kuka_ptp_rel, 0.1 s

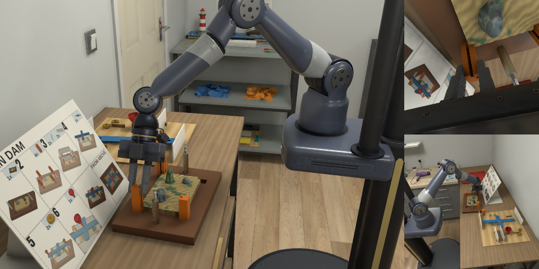R joints -35 60 66 35 42 -78, 518 422 928, 0 47 -88, -100 2 1, 21. Torso joints 585. Base. Camera 161 1254 1492, 20 -89 -42, -97 -22 1

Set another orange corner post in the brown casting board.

PTP_REL {A1 -0.02, A2 0.19, A3 -0.01, A4 0.12, A5 -0.16, A6 -0.14}
GRIP(0.3)
